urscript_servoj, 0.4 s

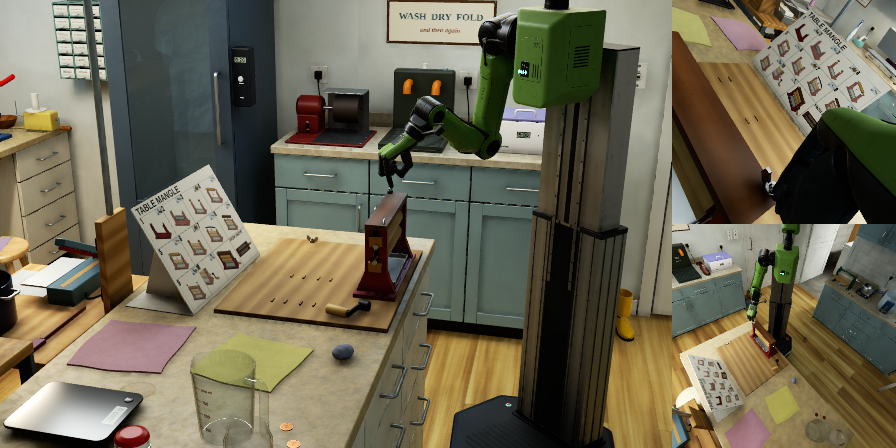R joints -12 16 136 -89 26, 388 -233 234, 2 0 -100, 95 -31 2, 0, tips 21 44 80, 16 53 126, 6 43 74, -10 40 66. Torso joints 942. Base. Camera 1687 1496 889, -51 -79 -34, -84 54 -1
servoj([-0.2096, 0.2814, 2.3820, -1.5510, 0.4582])
rq_move(255)
set_thumb([0.021, 0.044, 0.080])
set_index([0.016, 0.053, 0.126])
set_middle([0.006, 0.043, 0.074])
set_ring([-0.010, 0.040, 0.066])
set_torso([0.942])
set_base([0.000, 0.000, 0.0000])

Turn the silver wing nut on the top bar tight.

servoj([-0.1599, 0.2949, 2.3956, -1.6317, 0.4772])
set_thumb([0.021, 0.044, 0.081])
set_index([0.020, 0.034, 0.119])
set_ring([-0.010, 0.040, 0.067])
set_base([0.000, 0.000, 0.0022])
